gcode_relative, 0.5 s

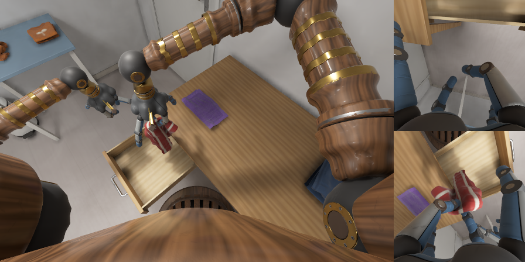R 444 165 993, -1 0 -100, 52 85 0, 1, tips 0 -10 180, 116 0 177, -1 11 180, -116 0 177. L 602 422 869, 24 -7 -97, -97 -1 -24, 24, tips 0 22 179, 146 0 158, 0 -22 179, -146 0 157. Base. Head 0 63. Camera 100 4 1591, 45 0 -89, 0 -100 0

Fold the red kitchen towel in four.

T1 G91 G1 X-2.2 Y2.4 Z-1.9 A-0.1 B0.0 C-16.4 S0.0
